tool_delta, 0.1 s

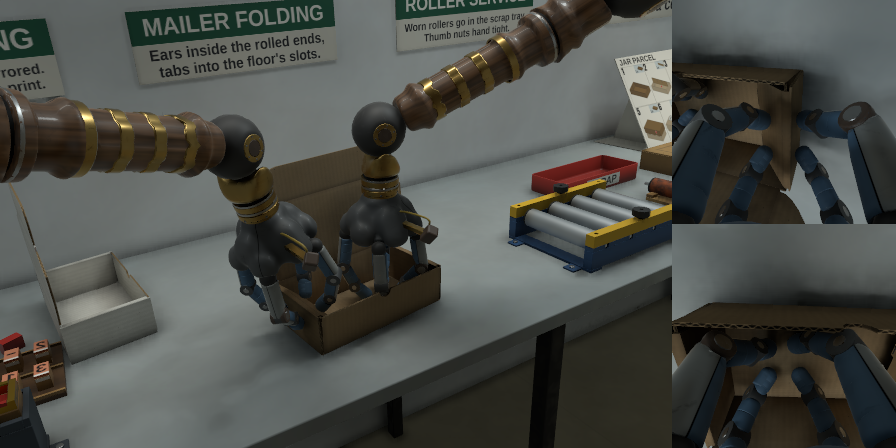R 44 462 820, -2 100 3, -99 -3 14, 32, tips 0 -25 178, 26 -7 178, 0 26 179, -26 0 179. L -88 427 733, 20 96 22, -15 25 -96, 45, tips 0 32 179, 33 -1 179, 0 -33 179, -33 0 179. Base. Camera 1283, -3 38 93, 100 8 0

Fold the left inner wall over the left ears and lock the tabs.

R499500512499498501507t500493503i511516505m500500500r500500500 L498501510495493500499t500500501i500502500m500500500r500500500 B500500500
